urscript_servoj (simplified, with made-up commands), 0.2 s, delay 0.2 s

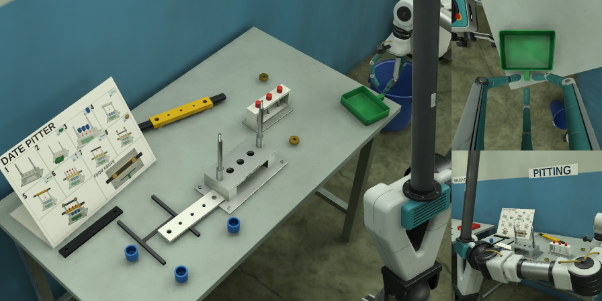R joints 119 70 -92 86 -80 99 -134, 589 -394 70, -1 12 -99, 87 -48 -7, 31, tips 0 -22 199, 18 10 200, -19 11 200. Torso joints 151. Base. Camera -508 894 1503, 58 -35 -74, -52 -85 0
servoj([2.0791, 1.2218, -1.6072, 1.4978, -1.3911, 1.7196, -2.3359])
rq_move(210)
set_thumb([0.000, -0.022, 0.199])
set_index([0.018, 0.010, 0.200])
set_middle([-0.019, 0.011, 0.200])
set_torso([0.151])
set_base([0.000, 0.000, 0.0000])

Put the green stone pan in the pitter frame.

servoj([2.0479, 1.2345, -1.6144, 1.5187, -1.4064, 1.6757, -2.3265])
set_thumb([0.000, -0.021, 0.200])
set_index([0.019, 0.010, 0.199])
set_base([0.000, 0.000, -0.0001])
